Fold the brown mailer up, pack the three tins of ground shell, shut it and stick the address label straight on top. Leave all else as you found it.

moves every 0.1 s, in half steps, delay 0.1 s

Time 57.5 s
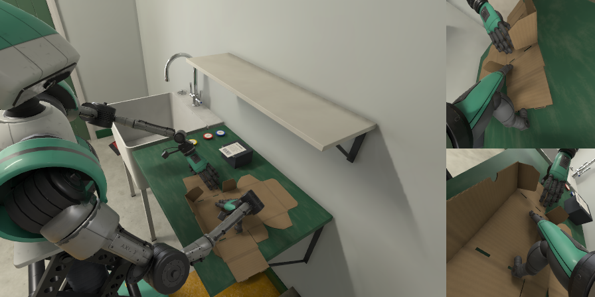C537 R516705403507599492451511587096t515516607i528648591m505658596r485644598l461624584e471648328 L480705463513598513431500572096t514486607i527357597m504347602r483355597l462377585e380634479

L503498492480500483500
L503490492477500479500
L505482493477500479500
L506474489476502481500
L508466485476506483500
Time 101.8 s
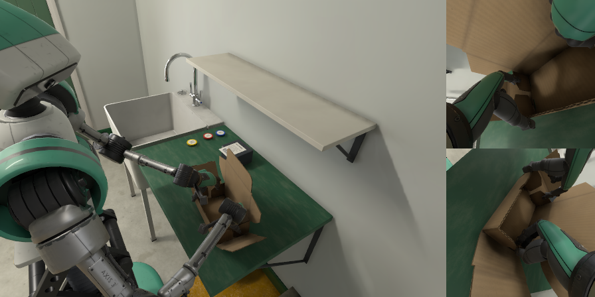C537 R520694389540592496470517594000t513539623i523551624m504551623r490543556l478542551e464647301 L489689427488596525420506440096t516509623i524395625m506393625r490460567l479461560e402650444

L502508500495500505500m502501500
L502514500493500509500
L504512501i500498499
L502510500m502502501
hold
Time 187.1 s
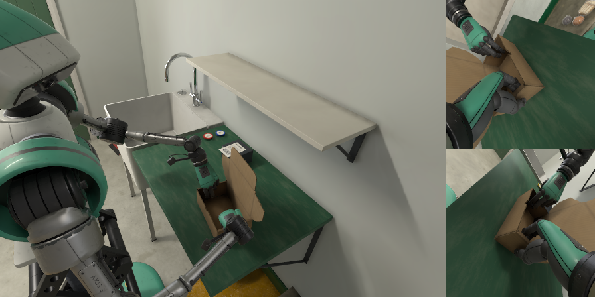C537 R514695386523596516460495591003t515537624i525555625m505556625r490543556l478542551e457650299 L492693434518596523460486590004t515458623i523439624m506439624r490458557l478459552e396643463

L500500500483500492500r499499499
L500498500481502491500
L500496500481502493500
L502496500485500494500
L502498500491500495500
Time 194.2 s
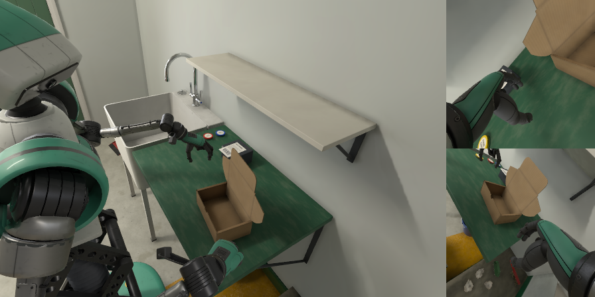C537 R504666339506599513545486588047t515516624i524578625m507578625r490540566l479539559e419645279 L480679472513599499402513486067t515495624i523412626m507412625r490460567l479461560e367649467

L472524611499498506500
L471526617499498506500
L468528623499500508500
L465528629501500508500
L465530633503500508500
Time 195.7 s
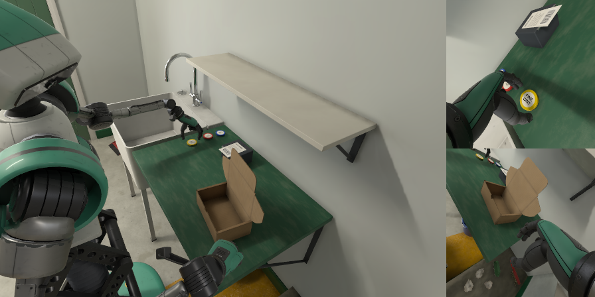C537 R504666339506599513545486588047t515516624i524578625m507578625r490540566l479539559e419645279 L465692532500600500401500485067t515495624i523412626m507412625r490460567l479461560e376635479

L504524497
L504530497
L502532498
L500528500
L498522500
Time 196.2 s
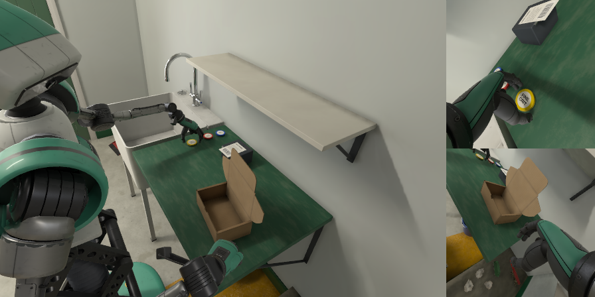C537 R504666339506599513545486588047t515516624i524578625m507578625r490540566l479539559e419645279 L465698531500600500401500485067t515495624i523412626m507412625r490460567l479461560e378636478

hold
hold
hold
hold
L500502500t500494500i500504500m500505501
L500500500
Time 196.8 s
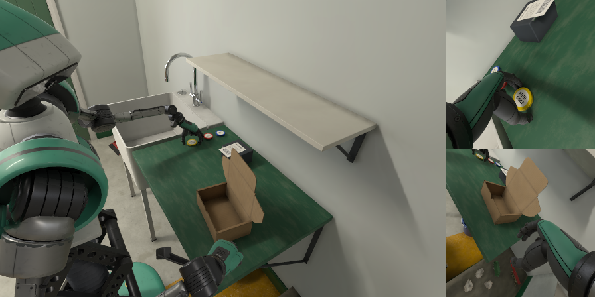C537 R504666339506599513544486588047t515516624i524578625m507578625r490540566l479539559e419645279 L465700531501600500401501485066t515494624i523412625m507413625r490460567l479461560e379637477

Li500504500m500505500
Lt500495500i500505500m500505500
Lt500496500m500505500
Lt500496500i500505500m500505500
Lt500496500i500505500m500505500
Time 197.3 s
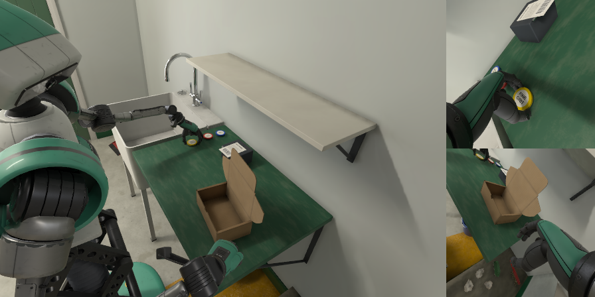C537 R504666339506599513545486588047t515516624i524578625m507578625r490540566l479539559e419645279 L466700531501600500401501485053t515487624i523419626m506418625r490460567l479461560e379637477

Lt500501500i501500500m500505500
Li500499500m500505500
Lt500499500i500501500m500501500
Lt501491499i499505499m500503499r500500498l500500499
Lt501484498i499508499m500506498r500500497l500500497
Lt501481497i499509499m500508498
Lr500500497l501500497
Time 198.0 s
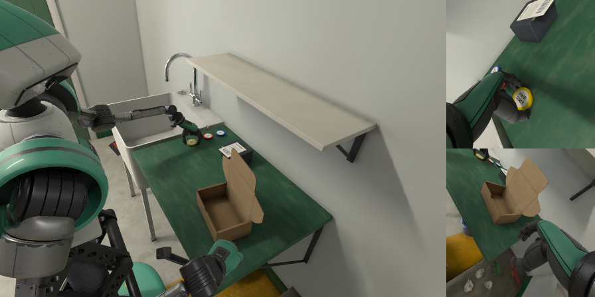C537 R504666339506599513544486588047t515516624i524578625m507578625r490540566l479539559e419645279 L465700531500600500401500485050t515486624i523421625m507421625r490460564l479461558e379637477

Li500510499m500509498r500500497l501499498
Ll501499498
Lr500500497l500500498
hold
Lr500500497l500500498
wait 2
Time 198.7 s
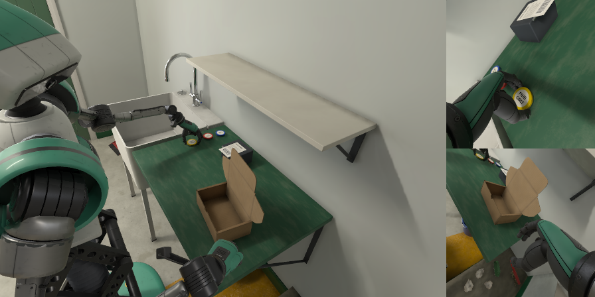C537 R504666339506599513544486588047t515516624i524578625m507578625r490540566l479539559e419645279 L465700532500600500401500485048t515485624i524421625m507421625r490460559l479460553e379637477

L500470500m499508499r500499498l500499498
L500442498
L501432494
L503446480500500498500t501482497r499499499l500499499
L508454455501500496500
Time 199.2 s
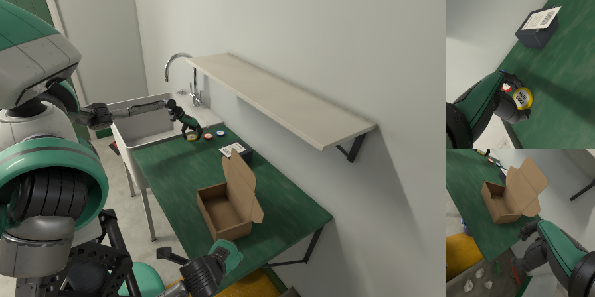C537 R504666339506599513544486588047t515516624i524578625m507578625r490540566l479539559e419645279 L466689530501600500401501485048t515485624i524422625m506421625r490459557l478459551e374635479

L513458429501500494500
L519462400501500492500i498509499r500498499
L524464378499500492500
L529468356499502490500
L532470343501502490500
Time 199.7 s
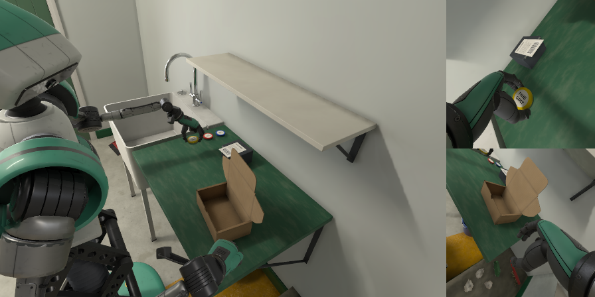C537 R504666339506599512545486588047t515516624i524578625m507578625r490540566l479539559e419645279 L470680504507600501401507485048t515485624i523421625m506421625r490457556l478458551e363640476

L538474333501502490500
L542476330499500490500
L546480330499500490500
L547484337501500492500
L550490349501502494500
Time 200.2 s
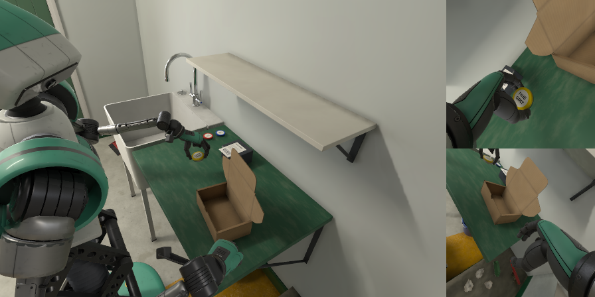C537 R504666339506599512544486588047t515516624i524578625m507578625r490540566l479539559e419645279 L479675466515599502402515485048t515485624i523421625m506421625r490457556l478458551e365648468

L552494360
L553498368500498500500
L555498374500494500500
L554498376500488502500e580506442
L554500376498484502500e589488463
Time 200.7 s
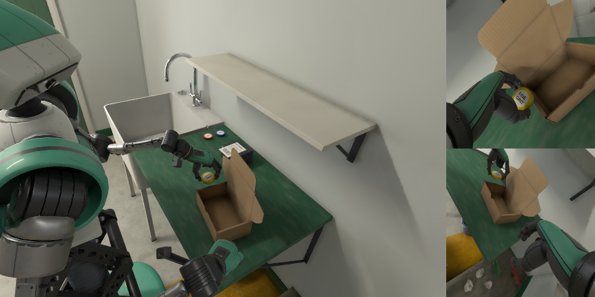C537 R504666339506599512544486588047t515516624i524578625m507578625r490540566l479539559e419645279 L492674432517599503403517483048t515485624i523421625m506421625r490457556l478458551e381656451

L556502378499480504500e593482451
L556504378499478504500e592482427
L559502374497476506500e600464426
L553504384497478506500e600446444
L536502428499486504500e569456469
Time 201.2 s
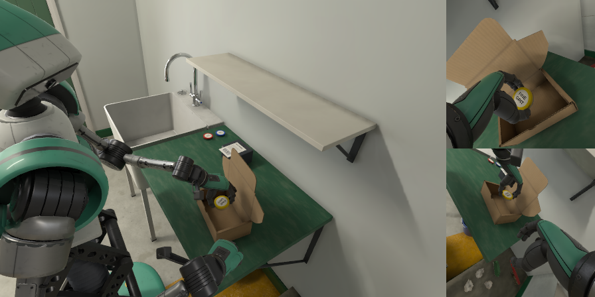C537 R504666339506599512545486588047t515516624i524578625m507578625r490540566l479539559e419645279 L506675400511599504407512465048t515485624i523421625m506421625r490457556l478458551e405651436

L513502474500494500500e526480487
L500500500e502498500
hold
hold
hold
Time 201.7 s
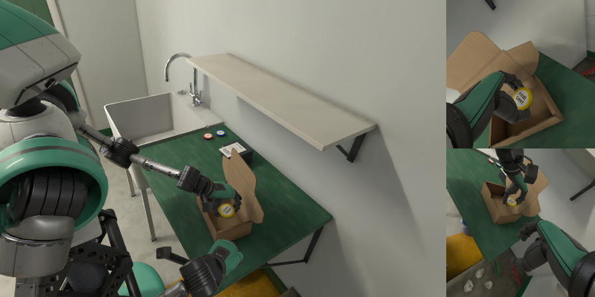C537 R504666340506599512544486588047t515516624i524578625m507578625r490540566l479539559e419645279 L509675394511599505409512461048t515485624i523421625m506421625r490457556l478458551e413646432

L508544503494500511500e515486510
L513586508491500521500e528472516
L511602511492498517500e526472515
L505588507495498507500t500483497m501508498e517480512
L500568502498500502500e513484510
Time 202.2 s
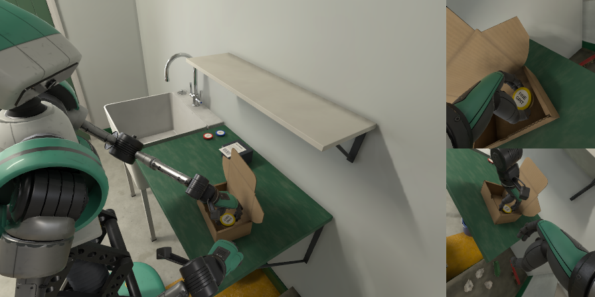C537 R504666339506599513545486588047t515516624i524578625m507578625r490540566l479539559e419645279 L511691394501600500408501460048t515485624i523421625m506421625r490457556l478458551e417642434

L498546502e511488507
L498522500e505492505
hold
L500500500
hold
hold
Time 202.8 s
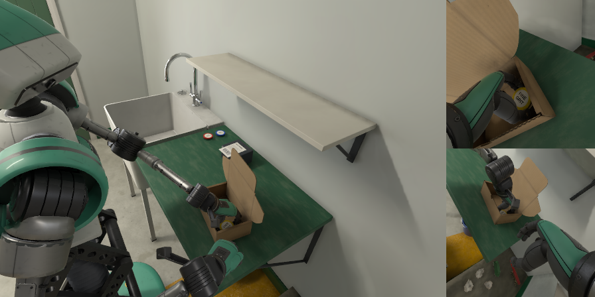C537 R504666339506599513544486588047t515516624i524578625m507578625r490540566l479539559e419645279 L511699395500600500408500460048t514485624i523422625m507421625r490457556l478458551e419639435

Lt501491499i500505499m500504499
Lt501500500i500501500m500501500
Lt500501500i500499500m500499500
Lt500501500i500498500m500498500
Lt500501500i500497500m500497500
Lt500502500i500497500m500497500
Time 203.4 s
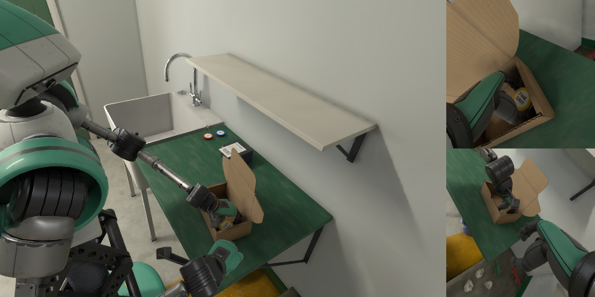C537 R504666339506599513545486588047t515516624i524578625m507578625r490540566l479539559e419645279 L511699395500600500408500460052t514487624i524420625m507420625r490457556l478458551e419639435

Lt500508500i500492500m500492500r500501504l500501503
Lt500507500m500494500
Lt501505500i500495500r500502507l501502506
Ll500501503
Lr500500504
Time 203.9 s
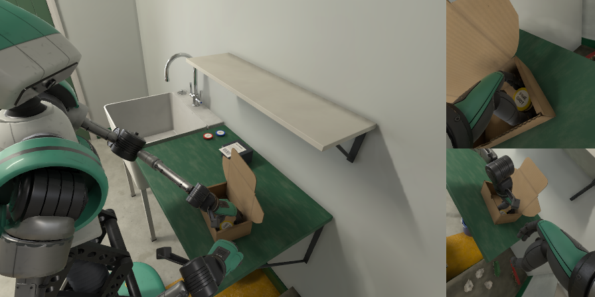C537 R504666339506599513545486588047t515516624i524578625m507578625r490540566l479539559e419645279 L511699395500600500408500460067t514494624i524412625m507412625r490458560l478460554e419639435

Lr500500502l500500502
Lr500500502
hold
Lr500500502l501500502
Lr500501501
L500488500
L500468500e512482516
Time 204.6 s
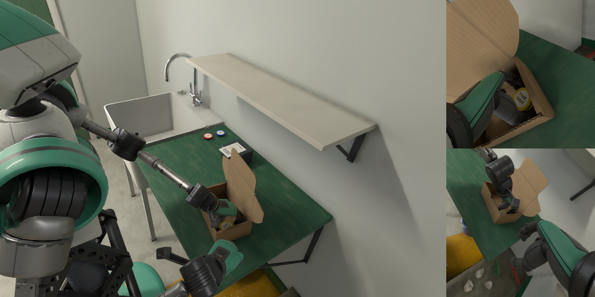C537 R504666339506599513545486588047t515516624i524578625m507578625r490540566l479539559e419645279 L511699395500600500408500460067t515495624i524412625m507412625r490460566l479460559e419639435

L500448500e520468529
L500434500502500496500l500501501e518466531
L496422498503500492500e510476530
R500498500 L491408495506500485500e504482529
L475420523506506485500e484488558
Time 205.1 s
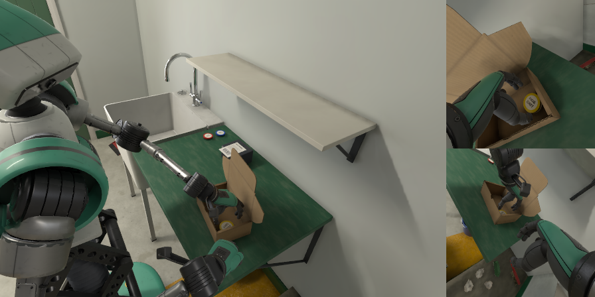C537 R504666339506599513545486588047t515516624i524578625m507578625r490540566l479539559e419645279 L511684394504600501408505460067t515495624i524412625m507412625r490460566l479461560e422633441

L456450575506520487500e448494604
L442480620503530492500e414492636
L436492637501534494500e394484638
L436494637501532494500e385472622
L438496633501528496500e384464604
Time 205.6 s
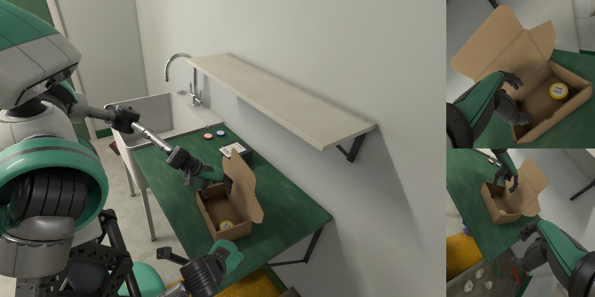C537 R504666339506599513544486588047t515516624i524578625m507578625r490540566l479539559e419645279 L499674417515599503403515480067t515495624i524412625m507412625r490460566l479461560e408630466

L441496630500522498500e386458584
L443498628500516498500e391454567
L447500630500510500500e399452551
L453502633500506502500e412452539
L462504636500504502500e428452529
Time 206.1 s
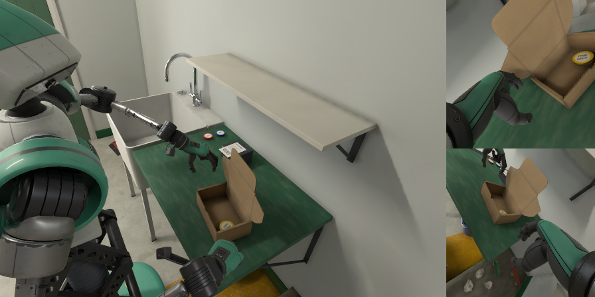C537 R504666339506599513544486588047t515516624i524578625m507578625r490540566l479539559e419645279 L485674449517598501402517495067t515495624i524412625m507412625r490460566l479461560e380620487

L474506638500502502500
L486510641499502504500
L495514645501502506500
L501514647501500508500
L505516648501500508500
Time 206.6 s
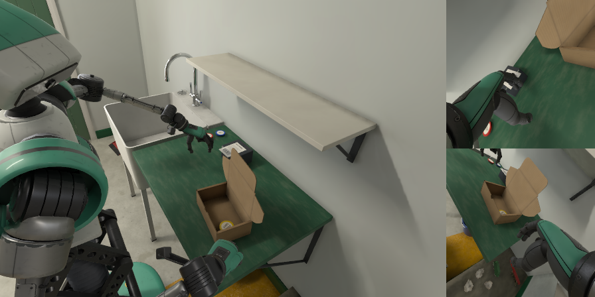C537 R504666339506599513544486588047t515516624i524578625m507578625r490540566l479539559e419645279 L480677485514599500401514497067t515495624i524412625m507412625r490460566l479461560e368610492

L507514616499500506500
L504508559
hold
hold
hold
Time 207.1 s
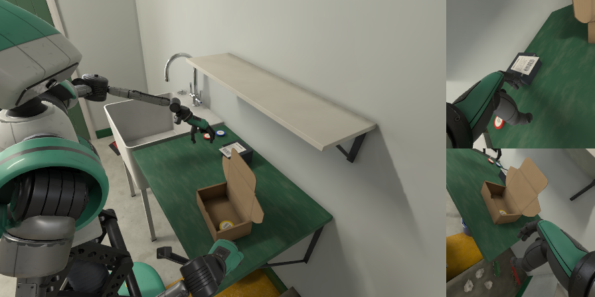C537 R504666339506599512545486588047t515516624i524578625m507578625r490540566l479539559e419645279 L482679504511599500401511497067t515495624i524412625m507412625r490460566l479461560e373610492

hold
L496500499 B501501499
L490500499 B503502497
L484500496500498500500 B505503494
L480500495500496500500 B506504492
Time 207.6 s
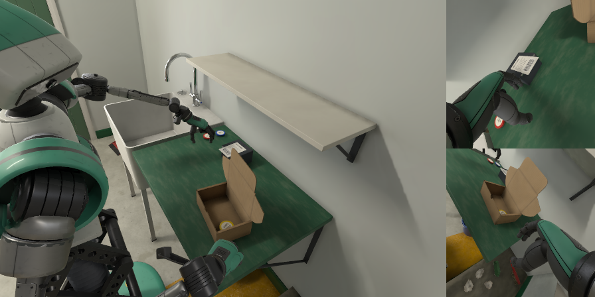C537 R504666339506599513545486588047t515516624i524578625m507578625r490540566l479539559e419645280 L481679504511599500401511498067t515495624i524412625m507412625r490460566l479461560e372609494

L474500495500494500500 B508506490
L469500494500494500500 B509507488
L465500493500494500500 B511508486
L463502491500494500500 B512509484
L459500489500494502500 B513510483
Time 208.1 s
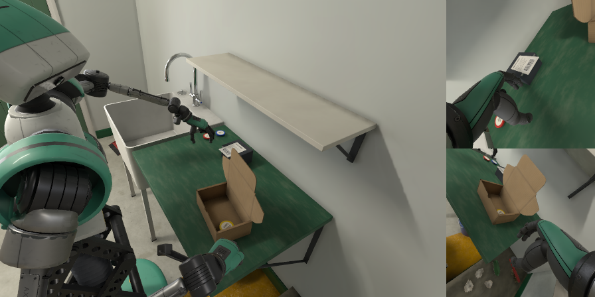C537 R505666340507599512549486586047t515516624i524578625m507578625r490540566l479539559e417645284 L481679504511599501401511497067t515495624i524412625m507412625r490460566l479461560e372607501

L457502490500494502500 B513510483
L457500490500494500500 B513510483
L455500488498494500500 B514510483
L457500488498494500500 B514510483
L459500491500494500500 B513509484
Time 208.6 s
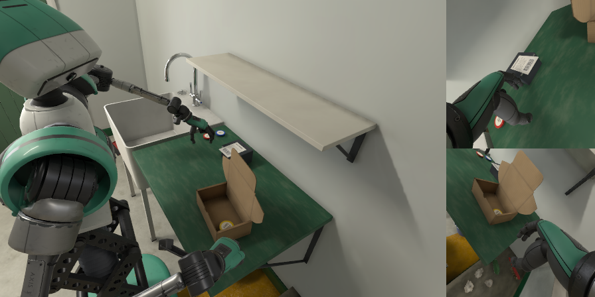C537 R506666341508599512554486583047t515516624i524578625m507578625r490540566l479539559e415645291 L481679504511599500401511497067t515495624i524412625m507412625r490460566l479461560e373605510

L463500491500494500500 B512508484
L465498491500494500500 B511508486
L471498490500494500500 B509507488
L475500493500496502500 B507506490
L478500495 B506504492
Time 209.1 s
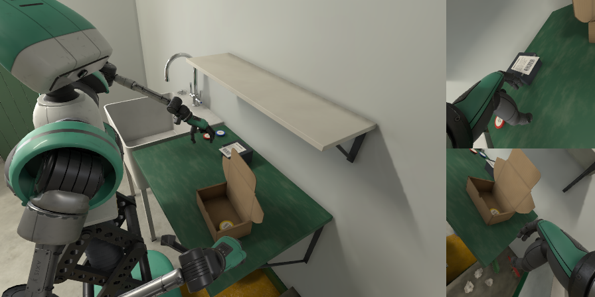C537 R507666342508599511558486580047t515516624i524578625m507578625r490540566l479539559e413645296 L481679504511599500401511497067t515495624i524412625m507412625r490460566l479461560e374603517

L484498496500498500500 B505504494
L492500497
hold
hold
hold
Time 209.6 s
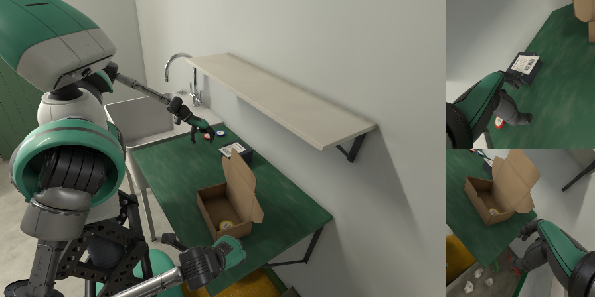C537 R507666342508599511559486580047t515516624i524578625m507578625r490540566l479539559e413645297 L481679504511599500401511497067t515495624i524412625m507412625r490460566l479461560e375602518

hold
hold
L505510537500504502500
L507520569499506504500
L508526592501508506500
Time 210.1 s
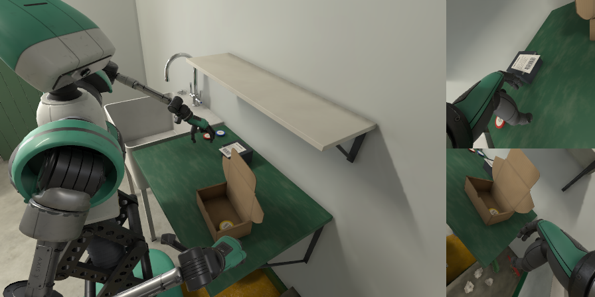C537 R507666342508599511559486580047t515516624i524578625m507578625r490540566l479539559e413645297 L482680508510600500400510499067t515495624i524412625m507412625r490460566l479461560e375602518

L511526590501508506500
L511526590501508506500
L511526588501508506500
L509524588501508506500
L509524588501508506500
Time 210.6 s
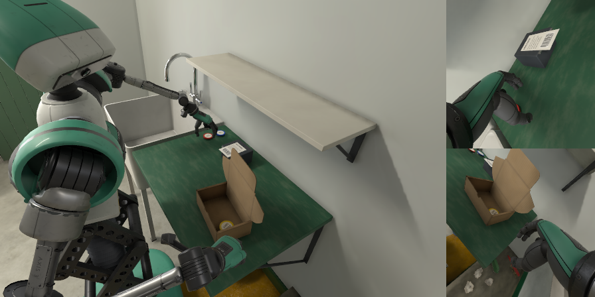C537 R507666342508599511559486580047t515516624i524578625m507578625r490540566l479539559e413645297 L484687531504600500400504505067t515495624i524412625m507412625r490460566l479461560e382605518

L509526590501508506500
L509524584501508506500
L505516555
hold
hold
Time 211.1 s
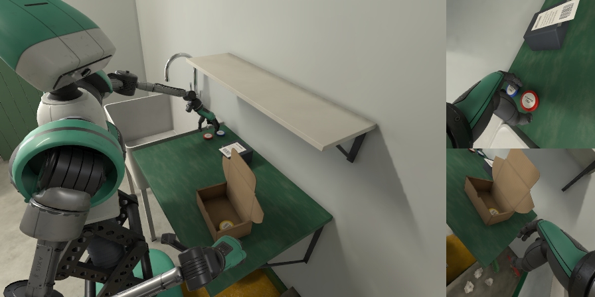C537 R507666342508599511559486580047t515516624i524578625m507578625r490540566l479539559e413645297 L487692549500600499401500511067t515495624i524412625m507412625r490460566l479461560e396613515

hold
hold
hold
L502514496
L503526492
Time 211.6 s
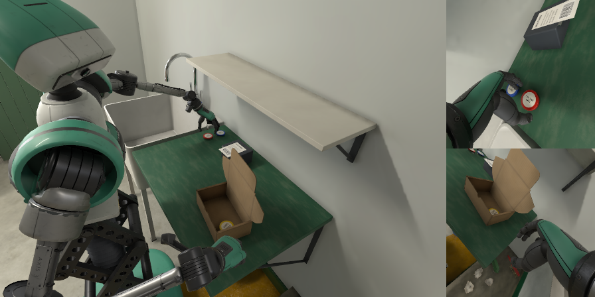C537 R507666342508599511559486580047t515516624i524578625m507578625r490540566l479539559e413645297 L486692549500600500401500511067t515495624i524412625m507412625r490460566l479461560e396613516

L503534492
L500532498
L498526500
L500518500
L500510500
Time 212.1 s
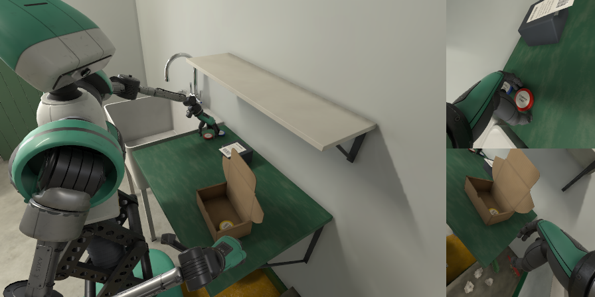C537 R507666342508599511559486580047t515516624i524578625m507578625r490540566l479539559e413645297 L487700548500600500401500511067t515495624i524412625m507412625r490460566l479461560e398617514

hold
hold
Lt500496500i500503500m500503500
Lt500494500i500505500m500505500
Lt500494500i500505500
Lt500495500i500505500m500505500
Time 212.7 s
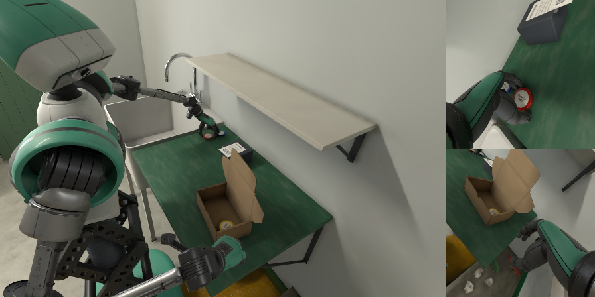C537 R507666342508599511559486580047t515516624i524578625m507578625r490540566l479539559e413645297 L487701548500600500401500511060t515491624i524415625m507415625r490460566l479461560e399618513

Lt500495500i500505500m500505500
Li500505500m500505500
Lt500496500i500505500m500505500
Lt500501500i499500500m499500500
Lt500493500i499502500m500503500l500499499
Lt501486499i499505500m500505499r500500497l501500497
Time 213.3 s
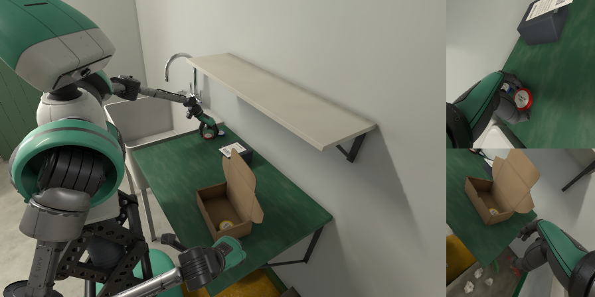C537 R507666342508599511559486580047t515516624i524578625m507578625r490540566l479539559e413645297 L487701548500600500401500511052t515488624i524421625m506420625r490460566l479461560e399618513

Lt501481497i500508499m500508498
Lr500500497l501500497
Lt501482497i500510499m500510498r500500497l501500497
Li499510499m500510498r500500497
Lr500500497l500500498
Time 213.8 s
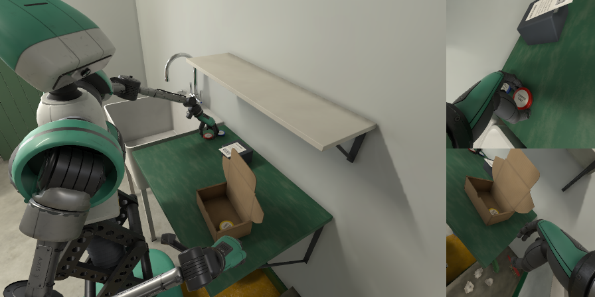C537 R507666342508599511559486580047t515516624i524578625m507578625r490540566l479539559e413645297 L487701548500600500401500511049t515485624i524421625m506420625r490460562l479461556e399618513

Lt500483497r500500497l500500498
L500484500
L500454500i499509499r500499498l500499498e484470514
L499434494
L497436479500498498500
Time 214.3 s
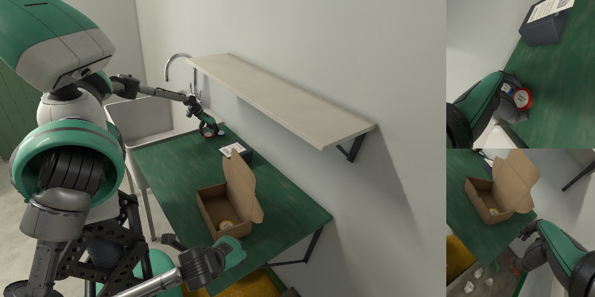C537 R507666342508599511559486580047t515516624i524578625m507578625r490540566l479539559e413645297 L487697548500600500401500511048t515485624i524422625m506421625r491460558l479461553e397615514

L493446447499494496500t502482497r499499499l500499499
L490452408499490494500
L486458373499488490500
L485466351497486490500r500499499l500499499
L486470343497488490500
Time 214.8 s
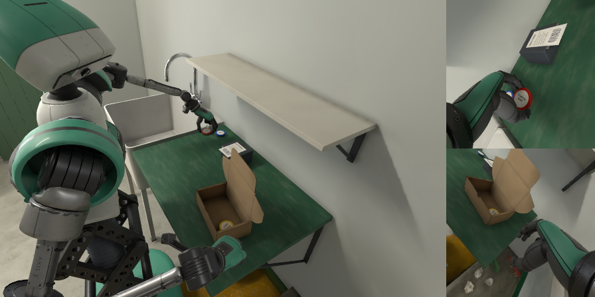C537 R507666342508599511559486580047t515516624i524578625m507578625r490540566l479539559e413645297 L485684532504600501400504505048t515485624i524422625m506421625r490459557l478459552e383605518

L492476344497490492500
L495478350497494492500r500498499
L498480357499496492500
L498484361499498494500
L500486361499498494500e534528498
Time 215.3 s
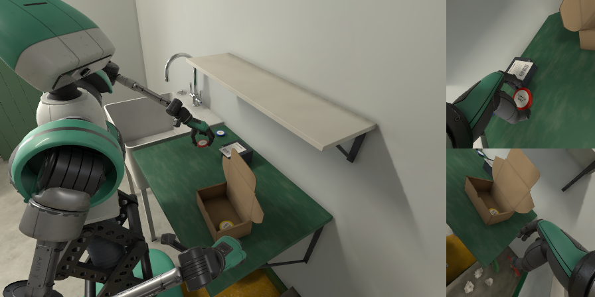C537 R507666342508599511559486580047t515516624i524578625m507578625r490540566l479539559e413645297 L482677494512599501401512497048t515485624i524422625m506421625r490457556l478458551e376603518

L502486361499498494500
L510486362
L518490363500500498500
L529494369500500498500
L539496372500496498500e611566452
